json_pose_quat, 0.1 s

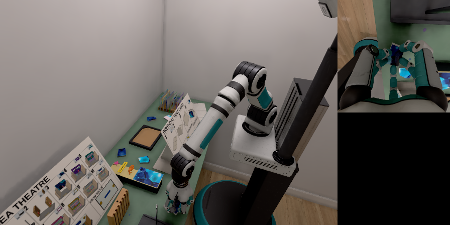R 326 497 48, 0 0 -100, 63 -77 0, 35, tips 0 -21 145, 33 -11 146, 14 18 146, -20 26 146, -21 -9 146. Base. Camera 214 984 841, 28 -79 -55, -93 -37 4
{"arm": {"position": [0.326, 0.497, 0.048], "rotation": [0.001, 0.942, 0.337, 0.000], "gripper": 0.035, "thumb": [0.000, -0.021, 0.145], "index": [0.033, -0.011, 0.146], "middle": [0.014, 0.018, 0.146], "ring": [-0.020, 0.026, 0.146], "little": [-0.021, -0.009, 0.146]}, "base": [0.000, 0.000, 0.000]}

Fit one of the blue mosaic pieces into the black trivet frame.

{"arm": {"position": [0.327, 0.497, 0.086], "rotation": [-0.004, 0.939, 0.345, 0.002], "gripper": 0.020, "thumb": [0.000, -0.018, 0.144], "index": [0.027, -0.009, 0.144], "middle": [0.009, 0.012, 0.142], "ring": [-0.014, 0.020, 0.144], "little": [-0.017, -0.005, 0.143]}}
